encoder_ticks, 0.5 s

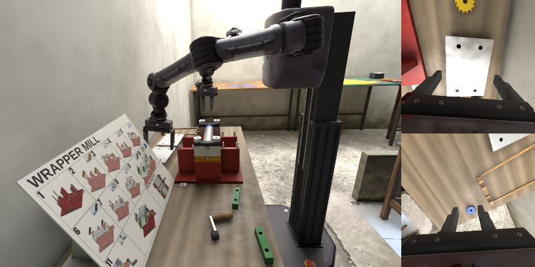R joints 112 60 -127 120 -70 1 81, 399 -266 152, 0 0 -100, 91 -41 0, 40. L joints 83 9 -108 54 -66 1 41, 607 73 65, 10 -1 -99, 99 -11 10, 110. Torso joints 744. Base. Camera 338 960 440, 8 -94 -34, -100 -7 -4
3324,2730,608,3413,1257,2056,2967,40,2992,2149,821,2660,1300,2064,2511,110,744,0,0,2048

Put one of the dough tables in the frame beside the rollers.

3324,2730,608,3413,1257,2056,2966,40,2978,2140,816,2645,1312,2055,2512,110,744,0,0,2048
